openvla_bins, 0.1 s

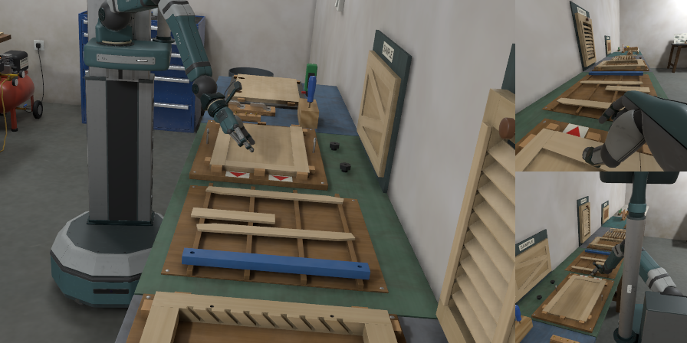R -20 -80 1703, 66 70 25, -5 37 -93, 31, tips 15 15 124, 15 78 125, 6 43 69. Base. Camera 643, 8 -92 -37

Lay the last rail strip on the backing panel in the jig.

128 126 127 128 128 128 85 128 128 128 128 128 128 128 128 128 128 128 128
